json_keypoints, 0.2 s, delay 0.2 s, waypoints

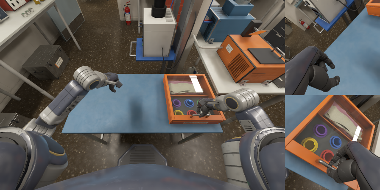R 314 -313 127, -32 0 -95, 95 0 -32, 0, tips 15 38 124, 16 59 126, 6 43 75, -10 40 66, -21 39 59. L 458 157 170, 0 0 -100, -97 24 0, 11, tips 15 -29 124, 15 -65 125, 6 -43 74, -10 -40 66, -22 -39 60. Base. Head 0 58. Camera 101 0 665, 53 0 -85, 0 -100 0
{"right": {"points": [352.6, -313.5, 240.8, 304.4, -313.3, 130.5, 323.3, -313.2, 124.0], "thumb": [14.7, 37.7, 123.7], "index": [16.0, 58.7, 126.0], "middle": [6.5, 43.3, 74.6], "ring": [-9.9, 40.0, 66.2], "little": [-21.3, 39.1, 59.4]}, "left": {"points": [458.0, 156.3, 290.5, 443.1, 160.5, 170.5, 473.0, 153.1, 170.4], "thumb": [15.2, -28.6, 124.0], "index": [15.0, -65.2, 125.4], "middle": [6.1, -43.4, 74.2], "ring": [-10.2, -40.4, 65.7], "little": [-21.6, -39.1, 59.6]}, "base": [0.0, 0.0, 0.000], "head": [0.001, 1.011]}

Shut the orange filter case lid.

{"right": {"points": [351.9, -314.0, 212.0, 303.4, -314.1, 101.8, 322.3, -314.1, 95.3], "thumb": [14.7, 36.5, 124.7], "index": [16.2, 57.7, 125.8], "middle": [6.4, 43.3, 74.0], "little": [-21.1, 39.2, 59.5]}, "left": {"points": [457.1, 157.0, 291.2, 442.2, 161.2, 171.2, 472.4, 153.7, 171.2], "thumb": [15.2, -28.4, 124.3], "index": [15.5, -65.7, 125.6], "middle": [5.7, -43.6, 74.0], "ring": [-10.3, -40.4, 65.5], "little": [-21.4, -39.2, 59.7]}, "base": [0.1, -0.3, -0.001]}
